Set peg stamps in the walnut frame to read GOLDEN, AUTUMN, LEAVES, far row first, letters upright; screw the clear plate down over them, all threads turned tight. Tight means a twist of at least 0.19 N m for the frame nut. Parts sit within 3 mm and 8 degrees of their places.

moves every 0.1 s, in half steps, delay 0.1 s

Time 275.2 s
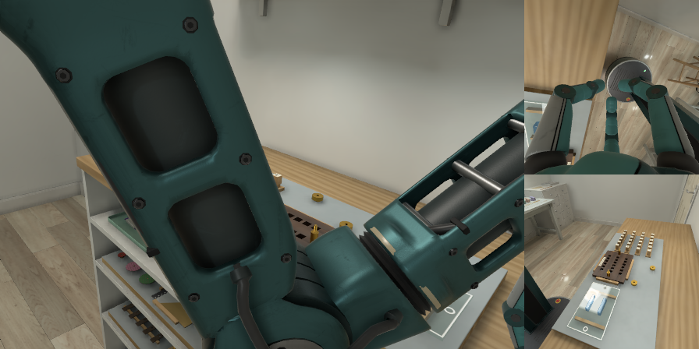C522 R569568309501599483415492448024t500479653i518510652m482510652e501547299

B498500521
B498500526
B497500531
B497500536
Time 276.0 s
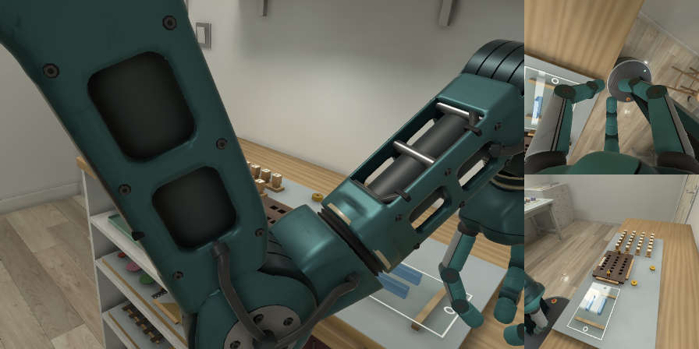C522 R561568327503599483426492434024t500479653i518510652m482510652e495547305

B495500560
B495500564
B494500568
B494500572
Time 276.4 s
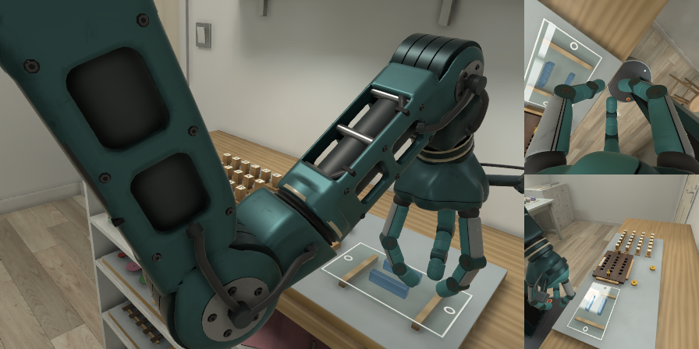C522 R549568344506599484438492422024t500479653i518510652m482510652e489547311

B494500574
B493499577
B493499580
B493499582
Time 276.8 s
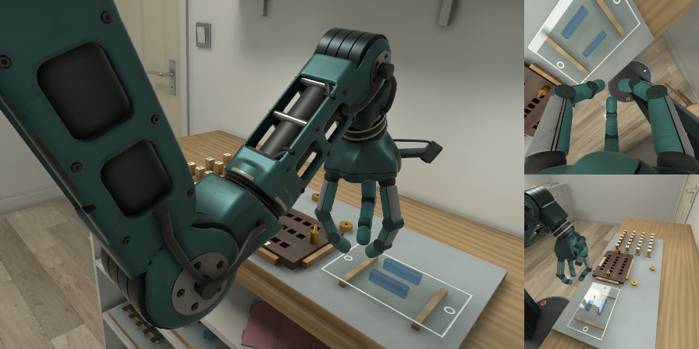C522 R532568361510599486457492410024t500479653i518510652m482510652e479547315

B493499584
B492499585
B492499587
R498500499 B493499588
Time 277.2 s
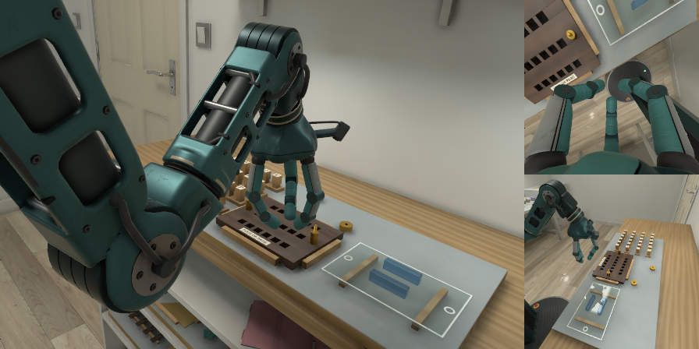C522 R507568375513599489480492402024t500479653i518510652m482510652e468547318

B493499588
B492499588
B492499588
B493499587
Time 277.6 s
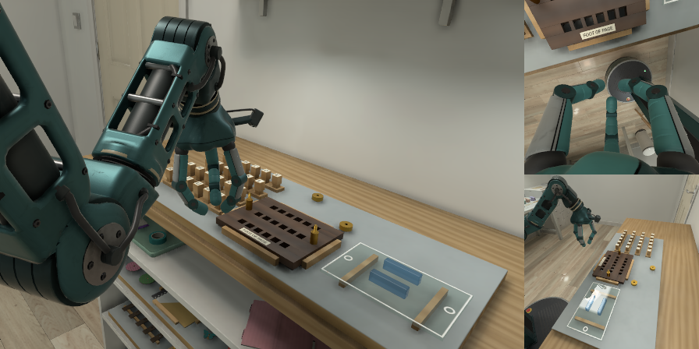C522 R478568383515599493506491401024t500479653i518510652m482510652e455547318

B493499586
B493499584
B493499582
B493499580
